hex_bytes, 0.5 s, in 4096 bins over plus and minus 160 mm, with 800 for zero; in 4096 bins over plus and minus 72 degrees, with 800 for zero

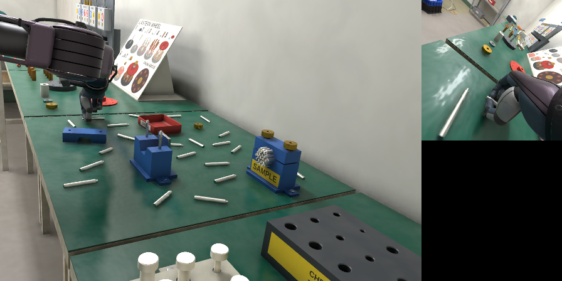R -313 315 979, 0 100 0, -45 0 89, 0, tips 15 29 89, 16 44 90, 5 37 61, -8 34 55, -18 33 49. Base. Camera 312, 4 32 95, 99 -11 0

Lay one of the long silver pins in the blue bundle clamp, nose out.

7F67675CB800800800FFF8088457C880F7A77B98028017CD8018007F07FE8007DE800800800
